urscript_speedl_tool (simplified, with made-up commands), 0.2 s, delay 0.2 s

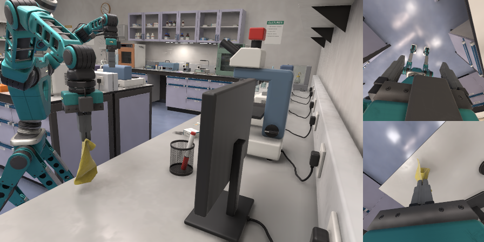R -254 231 626, 0 100 0, 84 0 55, 2. L -354 72 1261, 0 100 0, 31 0 -95, 94. Camera 388, 1 27 96, 100 -5 0

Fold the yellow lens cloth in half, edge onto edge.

right: speedl(in_tool([-0.046, -0.032, 0.001, 0.00, -0.01, 1.84]), a=5)
right: rq_move(255)
left: speedl(in_tool([0.000, 0.000, 0.000, 0.00, 0.00, 0.00]), a=5)
left: rq_move(0)
